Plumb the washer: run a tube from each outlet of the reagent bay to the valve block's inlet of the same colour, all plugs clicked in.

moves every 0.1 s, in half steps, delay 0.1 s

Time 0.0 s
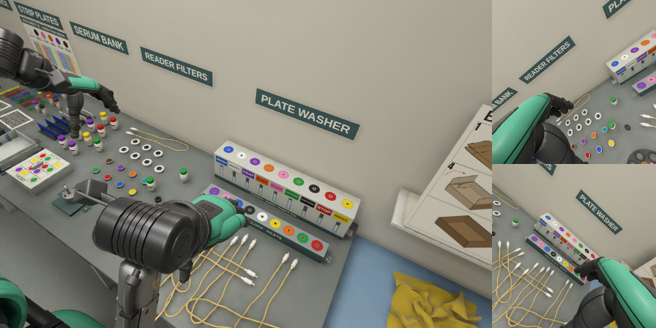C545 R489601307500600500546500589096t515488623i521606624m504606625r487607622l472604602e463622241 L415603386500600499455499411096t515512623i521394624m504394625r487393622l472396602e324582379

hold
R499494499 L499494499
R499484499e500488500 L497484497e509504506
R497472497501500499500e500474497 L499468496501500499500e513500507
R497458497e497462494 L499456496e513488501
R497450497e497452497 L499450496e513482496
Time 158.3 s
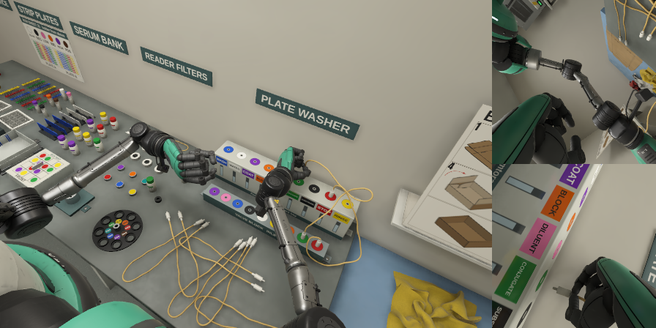C545 R557643395591527532467500594000t518540606i519555609m506545563r490543556l478542551e531618274 L489619368600491504496500600006t517468606i518438608m506456574r490460566l479461559e376642345

R490504490504500504500
R482510482507500507500
R482512482507500507500
R490510490504500504500
R496506496
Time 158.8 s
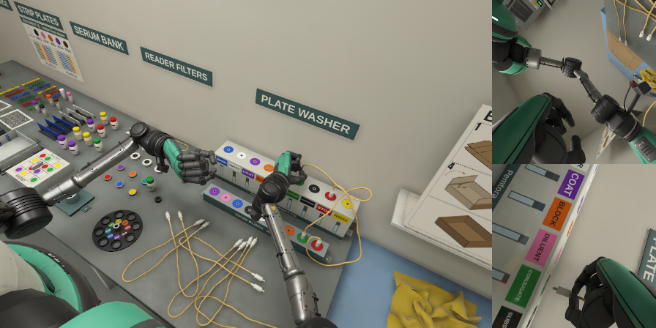C545 R554645392590530533467495594000t518540606i519555609m506545563r490543556l478542551e531620271 L488619368600491504496500600006t517468606i518438608m506456574r490460566l479461559e376642345

hold
R500500500
hold
hold
hold
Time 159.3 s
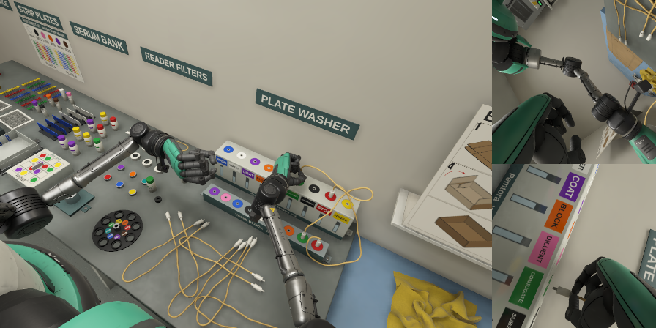C545 R554645392590530533467494594000t518540606i519555609m506545563r490543556l478542551e530621270 L488619368600491504496500600006t517468606i518438608m506456574r490460566l479461559e376642345

hold
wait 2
R500500500503500500500
R500502500506500500500
R501508499
R501512499503500500500
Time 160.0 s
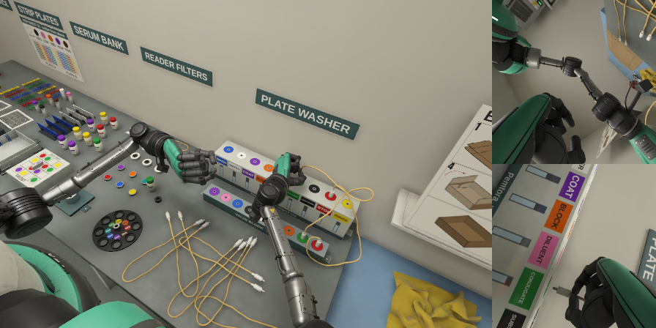C545 R554646392590529534467493594000t518540606i519555609m506545563r490543556l478542551e530621270 L488619368600491504496500600006t517468606i518438608m506456574r490460566l479461559e376642345

R500510500
R499508501
R499508499
R499510499
R499512499
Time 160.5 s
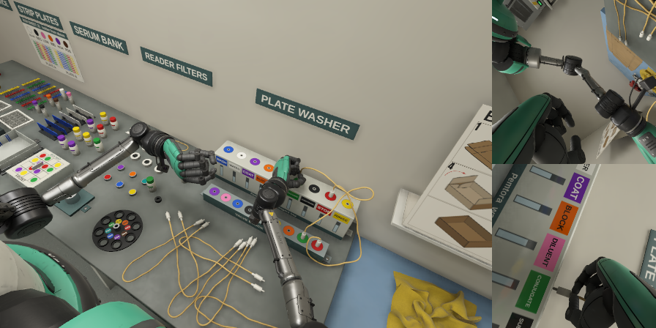C545 R554648392590528534467491594000t518540606i519555609m506545563r490543556l478542551e529623270 L488619368600491504496500600006t517468606i518438608m506456574r490460566l479461559e376642345

R500516497
R500518497
R501520499
R501520499
hold
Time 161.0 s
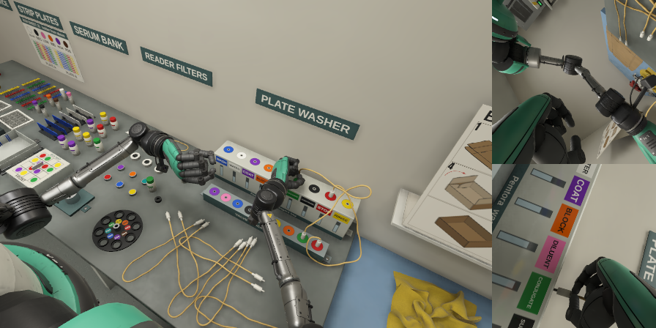C545 R553648392590528535467491594000t517540606i519555609m506545563r490543556l478542551e529623270 L488618367600491504496500600006t517468606i518438608m506456574r490460566l479461559e376642345

hold
hold
R507512499
R504502499
R503488500
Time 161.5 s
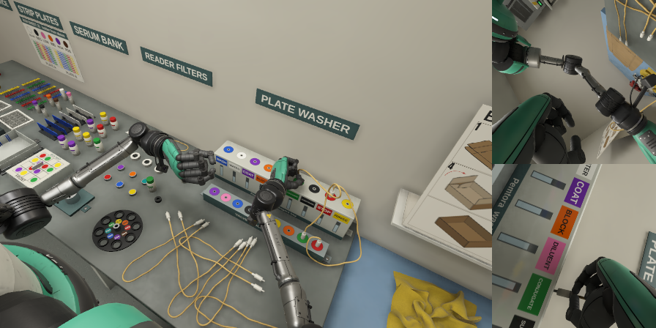C545 R553648391590528535467491594000t517540606i519555609m506545563r490543556l478542551e529623270 L488618367600491504496500600006t517468606i518438608m506456574r490460566l479461559e376642345

R499474501
R497470500t503517489i504483488m500501500
R496476499t502514492i503486491
hold
R500496500
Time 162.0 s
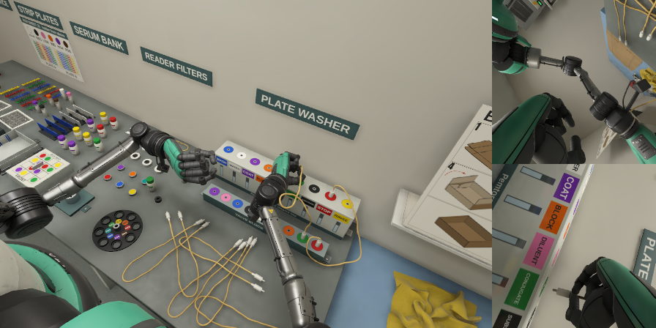C545 R553644392590529534467491594000t517540606i519555609m506545563r490543556l478542551e530622270 L489619368600491504496500600006t517468606i518438608m506456574r490460566l479461559e376642345

hold
hold
R503510500506500503500
R506520500511500506500
R504524499509500506500
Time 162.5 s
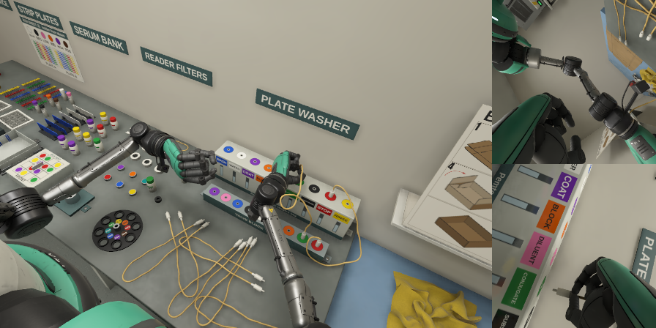C545 R553644392589529534467490594000t517540607i519555609m506545563r490543556l478542551e530622269 L488619368600491504496500600006t517468606i518438608m506456574r490460566l479461559e376642345

R503516500
R500512500
R500510500e501498501
R499508499
R499508499
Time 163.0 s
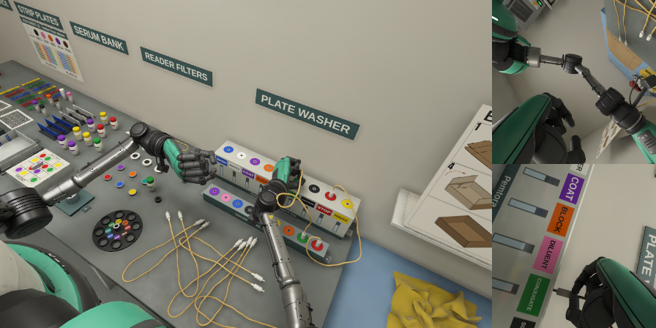C545 R553648392589530536467486593000t517540606i519555609m506545563r490543556l478542551e529624269 L488619368600491504496500600006t517468606i518438608m506456574r490460566l479461559e376642345

R499512499t503516490i504484489
R500514497t503517488i504482487
R501518496t504519487i505481486
R503520497
hold
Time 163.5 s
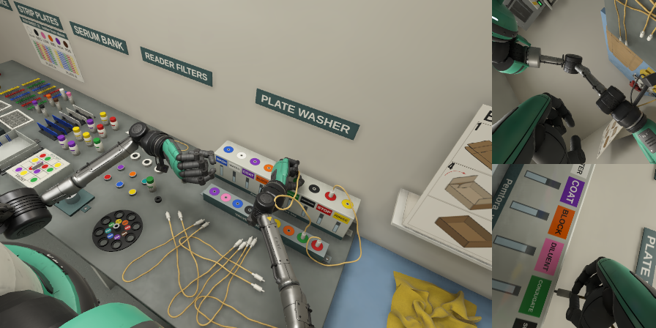C545 R552649391589529536467485593000t517540606i518555609m506545563r490543556l478542551e528624268 L488618367600491504496500600006t517468606i518438608m506456574r490460566l479461559e376642345

hold
hold
R508516500
hold
R511520500
